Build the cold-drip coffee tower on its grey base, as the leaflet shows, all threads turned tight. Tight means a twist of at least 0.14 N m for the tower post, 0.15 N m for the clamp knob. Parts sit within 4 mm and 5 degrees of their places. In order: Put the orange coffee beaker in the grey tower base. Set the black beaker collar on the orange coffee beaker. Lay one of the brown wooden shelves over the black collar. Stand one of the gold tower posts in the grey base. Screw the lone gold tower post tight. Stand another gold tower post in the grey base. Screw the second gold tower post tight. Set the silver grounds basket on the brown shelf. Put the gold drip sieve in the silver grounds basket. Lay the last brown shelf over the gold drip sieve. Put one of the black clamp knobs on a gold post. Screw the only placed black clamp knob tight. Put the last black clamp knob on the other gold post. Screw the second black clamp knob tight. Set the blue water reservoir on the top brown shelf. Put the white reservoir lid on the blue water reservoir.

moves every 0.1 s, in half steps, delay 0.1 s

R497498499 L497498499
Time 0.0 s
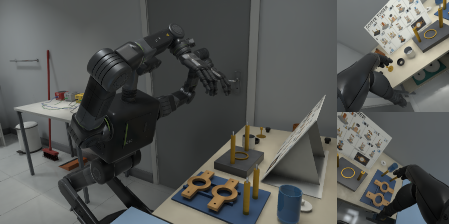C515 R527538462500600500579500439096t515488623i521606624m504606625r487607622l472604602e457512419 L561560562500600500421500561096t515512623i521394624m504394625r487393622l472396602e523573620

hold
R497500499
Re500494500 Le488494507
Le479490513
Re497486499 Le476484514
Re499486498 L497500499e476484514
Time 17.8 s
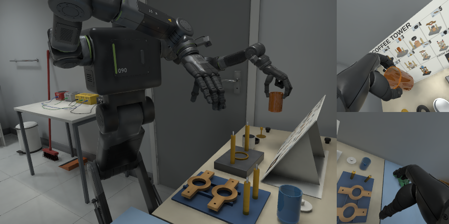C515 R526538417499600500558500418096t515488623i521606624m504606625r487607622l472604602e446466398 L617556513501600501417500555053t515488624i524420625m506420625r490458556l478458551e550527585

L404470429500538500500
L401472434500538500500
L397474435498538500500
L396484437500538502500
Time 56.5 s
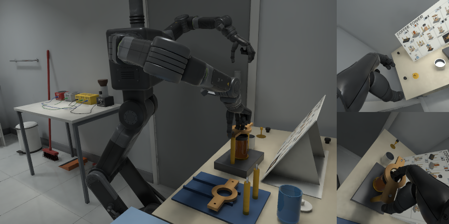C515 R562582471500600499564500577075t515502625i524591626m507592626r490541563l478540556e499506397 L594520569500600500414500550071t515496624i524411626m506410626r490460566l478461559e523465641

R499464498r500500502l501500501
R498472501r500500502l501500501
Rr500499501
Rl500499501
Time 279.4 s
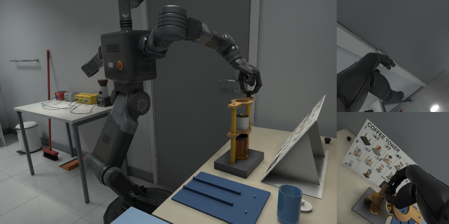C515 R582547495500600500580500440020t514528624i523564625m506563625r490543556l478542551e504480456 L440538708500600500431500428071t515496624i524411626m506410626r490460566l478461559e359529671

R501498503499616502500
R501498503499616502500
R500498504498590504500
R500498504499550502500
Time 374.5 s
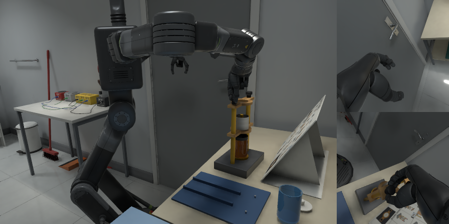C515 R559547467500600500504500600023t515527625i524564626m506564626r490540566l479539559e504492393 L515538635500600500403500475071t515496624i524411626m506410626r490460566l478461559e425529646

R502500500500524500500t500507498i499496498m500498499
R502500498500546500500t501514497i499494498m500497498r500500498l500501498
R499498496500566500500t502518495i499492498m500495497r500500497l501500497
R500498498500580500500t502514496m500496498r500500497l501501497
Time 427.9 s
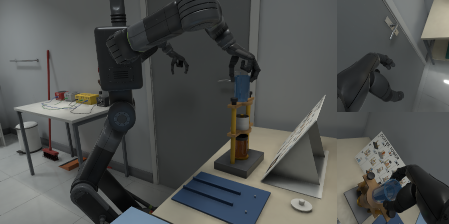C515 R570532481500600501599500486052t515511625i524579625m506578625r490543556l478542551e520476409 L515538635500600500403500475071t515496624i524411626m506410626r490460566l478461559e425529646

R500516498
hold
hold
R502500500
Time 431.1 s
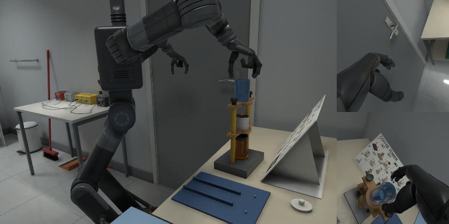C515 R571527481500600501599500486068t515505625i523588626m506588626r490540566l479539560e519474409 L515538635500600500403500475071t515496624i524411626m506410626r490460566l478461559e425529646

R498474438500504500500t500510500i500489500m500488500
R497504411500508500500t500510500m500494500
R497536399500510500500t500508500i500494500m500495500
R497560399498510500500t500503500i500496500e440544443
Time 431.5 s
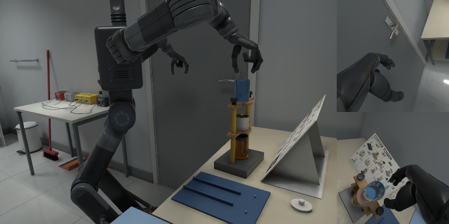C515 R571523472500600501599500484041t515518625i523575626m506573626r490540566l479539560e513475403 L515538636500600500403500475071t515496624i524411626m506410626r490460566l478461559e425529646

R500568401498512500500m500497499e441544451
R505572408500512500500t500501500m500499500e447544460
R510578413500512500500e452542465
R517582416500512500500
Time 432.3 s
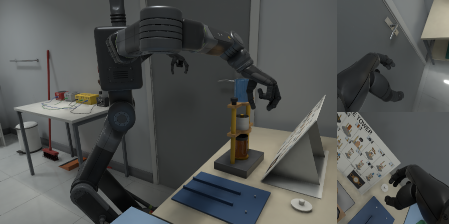C515 R575551438500600500595500469033t515523625i523571626m506570626r490540566l479539560e497491389 L514538635500600500403500475071t515496624i524411626m506410626r490460566l478461559e425529646

R542588436500510498500
R547590442498508498500
R548590445e537514518
R550592447e542516523
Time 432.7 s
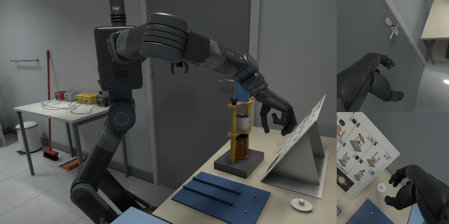C515 R582568426500600500593501463033t515523625i523571626m506570626r490540566l479539560e499494390 L515538635500600500403500475071t515496624i524411626m506410626r490460566l478461559e425529646

R550594449e545518527
R547596452e548528531
R543592456e548532535
R536588462
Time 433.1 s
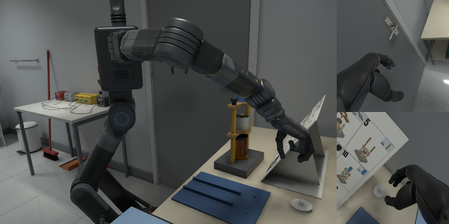C515 R592586416499600500593501462033t515523625i523571626m506570626r490540566l479539560e508498395 L515538635500600500403500475071t515496624i524411626m506410626r490460566l478461559e425530646

R530580473
R519564483
R511544494
R506522497
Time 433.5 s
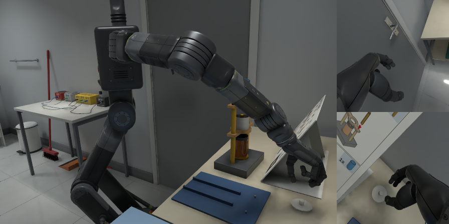C515 R597602409499600500593501462033t515523625i523571626m506570626r490540566l479539560e515505402 L515538635500600500403500475071t515496624i524411626m506410626r490460566l478461559e425529646

hold
R500500500500502500500
hold
hold
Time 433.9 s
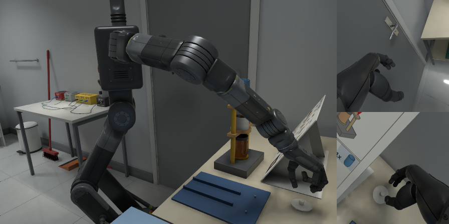C515 R598605409500600500593500462033t515523625i523571626m506570626r490540566l479539560e516508403 L515538635500600500403500475071t515496624i524411626m506410626r490460566l478461559e425529646

R500514500
R498530500
R498546502
R498552502
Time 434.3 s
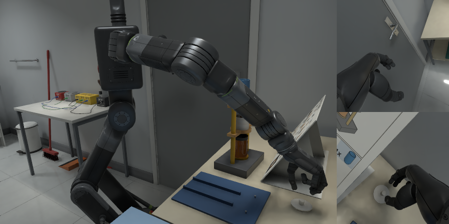C515 R598608409499600500592500462033t515523625i523571626m506570626r490540566l479539560e517509404 L515538635500600500403500475071t515496624i524411626m506410626r490460566l478461559e425529646

R500548502
R500538500e511524518
R500520500e506508511
hold
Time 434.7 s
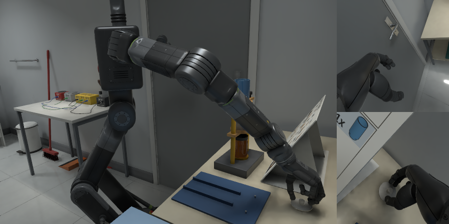C515 R598617409499600500592500462033t515523625i523571626m506570626r490540566l479539560e519515408 L515538635500600500403500475071t515496624i524411626m506410626r490460566l478461559e425529646

hold
R500498500502500500500
hold
hold
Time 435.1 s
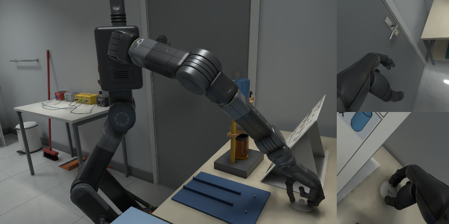C515 R598618410500600500592500462033t515523625i523571626m506570626r490540566l479539560e520516408 L515538635500600500403500475071t515496624i524411626m506410626r490460566l478461559e425529646

hold
Rt500506500i500494500m500494500
hold
Rt500506500i500493500m500494500
Rt500505500i500493500m500494500
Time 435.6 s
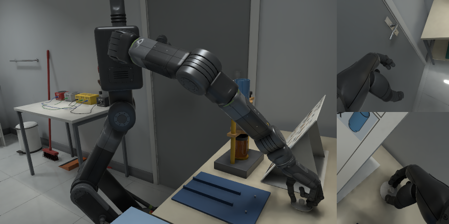C515 R598618409500600501592501462024t515527625i523566626m506565626r490540566l479539560e520516408 L515538635500600500403500475071t515496624i524411626m506410626r490460566l478461559e425529646

Rt500505500i500493500m500494500
Rt500505499i500493499m500494499
Rt500505499i500493499m500494499
Rt500501500i500494500m500499500
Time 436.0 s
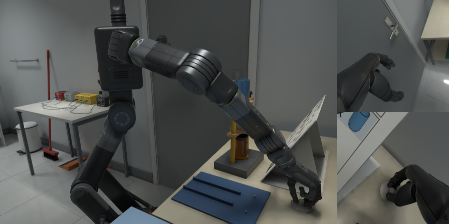C515 R598618409500600501592501462011t515533625i524558626m506559626r490540566l479539560e520516408 L515538635500600500403500475071t515496624i524411626m506410626r490460566l478461559e425529646

Rt500503499i500499500m500498499
Rt500509498i499499499m499496498r500500499l500500498
Rt501514496i499497498m499493497r500500497
Rt501511496m500494497l501500497
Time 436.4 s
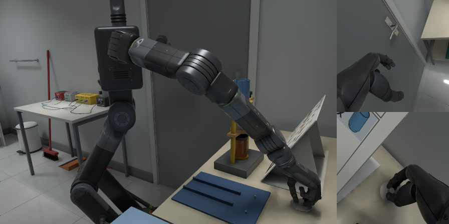C515 R598618409500600501592501462009t515533625i524555626m506558626r490540566l479539559e520516408 L515538635500600500403500475071t515496624i524411626m506410626r490460566l478461559e425529646

Rt500511497i499495498m500493497r500500497
Ri499495498m500492497r500500497l501501497
Rt500511497r500500497
Rr500500497l500500498
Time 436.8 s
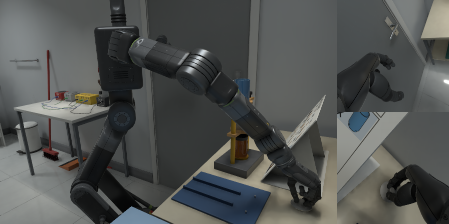C515 R598618409500600501592501462007t516534624i524555625m506558626r490540562l479539556e520516408 L515538635500600500403500475071t515496624i524411626m506410626r490460566l478461559e425529646

Rt500512496r500501497l500500498
Rl500500498
Rr500501498l500501498
Rt501513496
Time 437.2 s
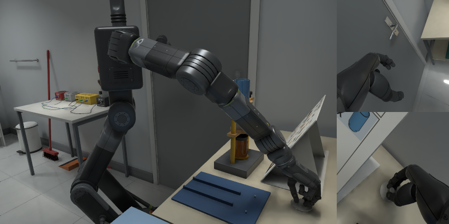C515 R598618409500600501592501462007t516534624i524554625m506558626r490541558l479540553e520516408 L515538635500600500403500475071t515496624i524411626m506410626r490460566l478461559e425529646

Ri499495498m499492496r499501498l500501499
R498500500l500501499
Rr500501499
hold
R500498500
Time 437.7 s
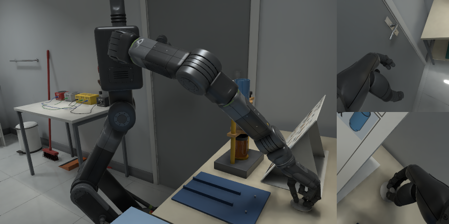C515 R598618410500600501592501462007t516534624i524554625m506558626r490542556l478541551e520516408 L515538635500600500403500475071t515496624i524411626m506410626r490460566l478461559e425529646

R500496500t500514495m500492496r499501500
R500482500
R500462500t500515495i498495498m500491496
R500434500
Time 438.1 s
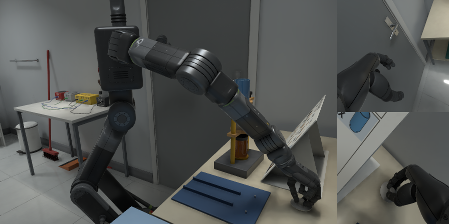C515 R598617410500600501592501462006t516535624i524554625m506558626r490543556l478541551e519515408 L515538635500600500403500475071t515496624i524411626m506410626r490460566l478461559e425529646

R500412500
R498394500500496500500
R498384502500492500500
R495380505500486500500
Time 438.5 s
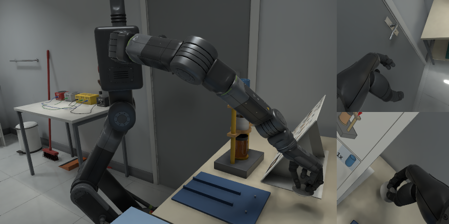C515 R598605409500600501592500462006t515535624i523554625m506558626r489543556l478541551e515506402 L515538635500600500403500475071t515496624i524411626m506410626r490460566l478461559e425529646

R492380512500480500500
R485382519500474502500
R480384526500472502500
R475386533500472502500
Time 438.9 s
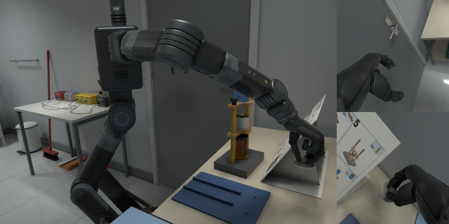C515 R596580411500600500596500473006t515535624i523554625m506558626r489543556l478541551e506497394 L515538635500600500403500475071t515496624i524411626m506410626r490460566l478461559e425529646

R470390539500470500500
R465396546500470500500
R462398553500468502500
R459402558502468502500
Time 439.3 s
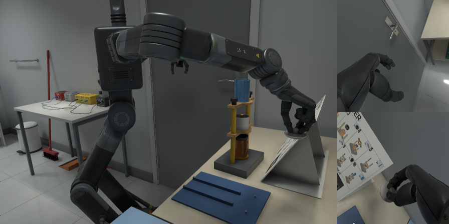C515 R591559418500600500600500492006t515535624i523554625m506558626r489543556l478541551e496493389 L515538635500600500403500475071t515496624i524411626m506410626r490460566l478461559e425529646

R458404562502468502500
R456410566500468502500
R459414572500468502500
R460418580500468502500
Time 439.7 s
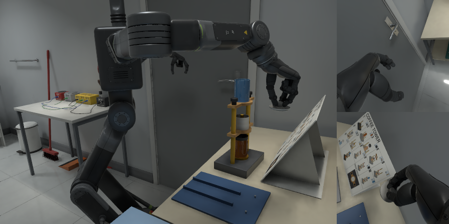C515 R582541429500600500599500513006t515535624i523554625m506558626r489543556l478541551e490492386 L514538635500600500403500475071t515496624i524411626m506410626r490460566l478461559e425529646

R465422585500468502500e511474506
R470428590500468502500
R475432595500470500500
R481444605502470502500
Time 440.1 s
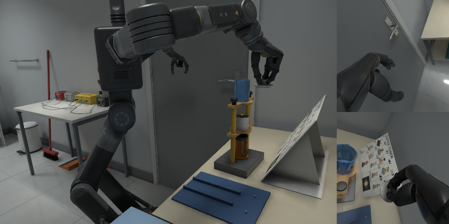C515 R575526445500600500594500534006t515535624i523554625m506558626r489543556l478541551e492488387 L514538635500600500403500475071t515496624i524411626m506410626r490460566l478461559e425529646

R486454610502472502500
R493464615502472502500e559454541
R497474614500476500500
R499492602500480500500
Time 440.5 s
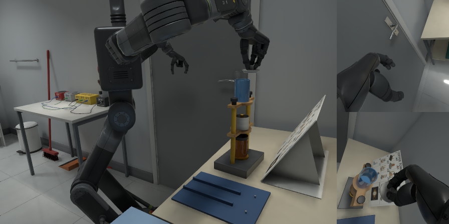C515 R571517465499600501586500551006t515535624i523554625m506558626r489543556l478541551e501481393 L515538635500600500403500475071t515496624i524411626m506410626r490460566l478461559e425529646

R498512584500484500500
R498528549
R499532518
R498524500
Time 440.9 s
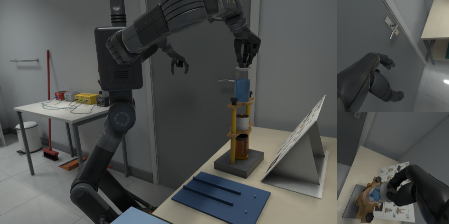C515 R571518482499600500580501560006t515535624i523554625m506558626r489543556l478541551e510477400 L515538635500600500403500475071t515496624i524411626m506410626r490460566l478461559e425529646

R499510496502500500500
hold
hold
hold
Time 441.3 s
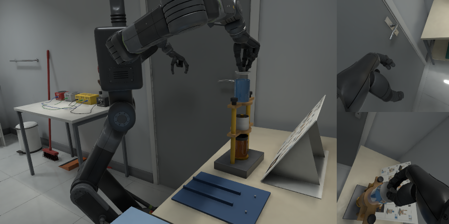C515 R570521482499600501580500560006t515535624i523554625m506558626r489543556l478541551e511478400 L515538635500600500403500475071t515496624i524411626m506410626r490460566l478461559e425529646

R500514500
R498526498
R498530498
R499522496
R500520498
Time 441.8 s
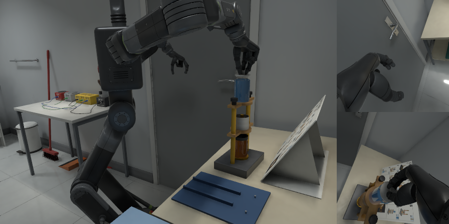C515 R570525482499600500580500560006t515535624i523554625m506558626r489543556l478541551e511479400 L515538635500600500403500475071t515496624i524411626m506410626r490460566l478461559e425530646

R500518498
R500512500
hold
hold
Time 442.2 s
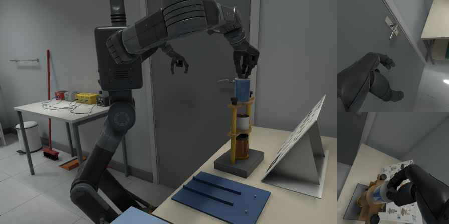C515 R570528482499600501580500560006t515535624i523554625m506558626r489543556l478541551e511481399 L515538635500600500403500475071t515496624i524411626m506410626r490460566l478461559e425530646

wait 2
Rt500514495m500490495
R502500498
hold
Ri499496499
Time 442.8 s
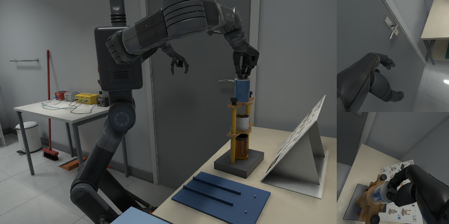C515 R570528482499600501580500560007t515534624i523554625m507558625r489543556l478541551e511481399 L515538635500600500403500475071t515496624i524411626m506410626r490460566l478461559e425530646

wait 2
Rt500507498i500498499m499495498
Rt499500500i500500499m500499500
Rt500499500i500501500m500501500
Rt500499500i500502500m500502500
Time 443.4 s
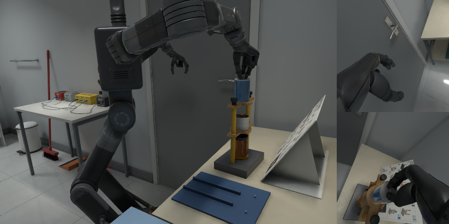C515 R570528482499600501580500560009t515533624i524555625m507558626r489543556l478541551e511481399 L515538635500600500403500475071t515496624i524411626m506410626r490460566l478461559e425530646

Rt500498500i500502500m500502500
Rt500498500i500503500m500503500
Rt500492500i500512501m500510500r500498503l500499501
Rt500487499i500516500m500517499r501497504l501498505
Rt500480499i500518500m500522498r500499506
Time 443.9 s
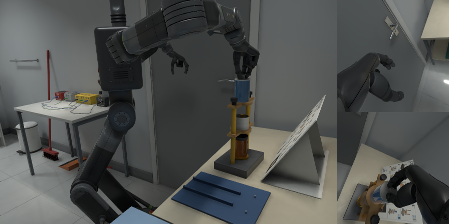C515 R570528482499600501580500560018t515529624i524560625m507563625r490542557l478541551e511481399 L515538635500600500403500475071t515496624i524411626m506410626r490460566l478461559e425530646

Rt500482500i500517500m500519499r500500504
Rt500490500m500509500r500500502l500500502
Rt500497500i500506500m500501501r500500502l500500502
Rr500500502
